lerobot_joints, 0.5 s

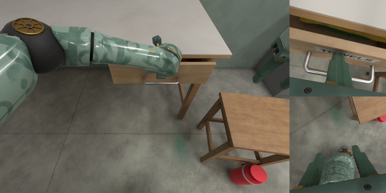R joints 150 70 -113 126 -111 112 -146, 456 -312 921, 9 0 -100, -29 -96 -2, 53. L joints 111 -3 -112 76 76 -78 117, 670 -61 756, 64 0 -77, 0 -100 0, 0. Torso joints 140. Base. Head 0 54. Camera 237 0 1159, 58 0 -81, 0 -100 0
{"right_j1.pos": 150.1, "right_j2.pos": 70.0, "right_j3.pos": -113.0, "right_j4.pos": 125.9, "right_j5.pos": -111.3, "right_j6.pos": 112.4, "right_j7.pos": -146.1, "right_grip.pos": 48, "left_j1.pos": 111.4, "left_j2.pos": -3.3, "left_j3.pos": -112.2, "left_j4.pos": 76.0, "left_j5.pos": 76.4, "left_j6.pos": -77.9, "left_j7.pos": 116.9, "left_grip.pos": 0, "t1.pos": 140.4, "forward.pos": 0.0, "left.pos": 0.0, "turn_left.pos": 0.0, "pan.pos": -0.1, "tilt.pos": 54.3}

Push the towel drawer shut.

{"right_j1.pos": 150.1, "right_j2.pos": 70.0, "right_j3.pos": -113.0, "right_j4.pos": 125.9, "right_j5.pos": -111.3, "right_j6.pos": 112.3, "right_j7.pos": -146.1, "right_grip.pos": 48, "left_j1.pos": 110.2, "left_j2.pos": -5.3, "left_j3.pos": -112.4, "left_j4.pos": 66.6, "left_j5.pos": 76.8, "left_j6.pos": -72.8, "left_j7.pos": 108.9, "left_grip.pos": 0, "t1.pos": 140.7, "forward.pos": -0.2, "left.pos": 0.0, "turn_left.pos": 0.0, "pan.pos": -0.1, "tilt.pos": 54.4}
